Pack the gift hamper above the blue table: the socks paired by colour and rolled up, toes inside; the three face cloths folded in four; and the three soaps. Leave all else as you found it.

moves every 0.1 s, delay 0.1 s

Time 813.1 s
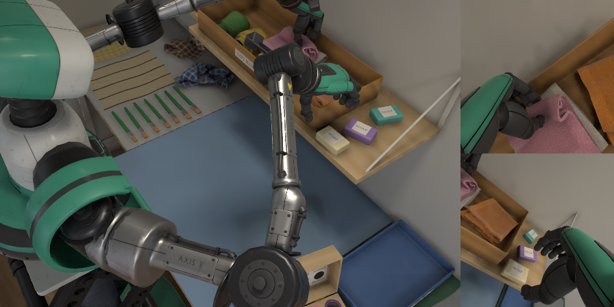C549 R550646407517598512581479554062t515509624i521585625m504585625r487586621l472588609e516637309 L549663486494600496417493444008t512462623i521441625m505438625r488443622l473442609e451636467

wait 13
Lt505482494i499510497r500501500l500499500
Lt504492497i500504498m500503499r500498500l500497500
Lt504505501i500496500m499497501r500493500l500492500
L501500500t503511501i500493500m499495500r500491499l500491500
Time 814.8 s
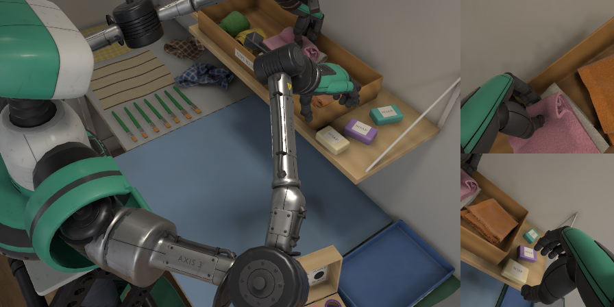C549 R549646407517598512581479554062t515509624i521585625m504585625r487586621l472588609e516637309 L550663486494600496418493444009t512463623i521440625m505438625r488441622l473440609e451637467

L501500500501500499500t503509501i500496500m499497500
L501499500t502511501i500495500m500496500r500495500l500495500
L501498501501500498500t502509501r500496500l500496500
L502496501t502508501
